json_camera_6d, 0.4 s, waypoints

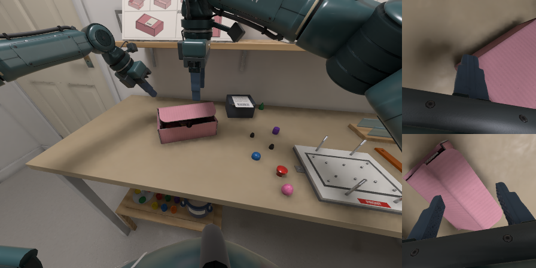R -6 -126 379, 0 73 68, -15 68 -72, 70. L -187 -158 521, 40 43 81, 86 13 -50, 0. Base. Camera 337, 0 -79 -62
{"right": {"position": [-0.006, -0.126, 0.379], "rotation": [0.989, 0.100, -0.109, -0.148, 0.676, -0.722], "gripper": 0.070}, "left": {"position": [-0.187, -0.158, 0.521], "rotation": [0.317, -0.893, 0.321, 0.859, 0.126, -0.497], "gripper": 0.000}, "base": [0.000, 0.000, 0.000]}

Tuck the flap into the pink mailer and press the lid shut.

{"right": {"position": [-0.006, -0.110, 0.392], "rotation": [0.989, 0.100, -0.109, -0.148, 0.676, -0.722], "gripper": 0.071}, "left": {"position": [-0.187, -0.141, 0.535], "rotation": [0.317, -0.892, 0.321, 0.859, 0.126, -0.497], "gripper": 0.000}, "base": [0.000, 0.000, 0.000]}
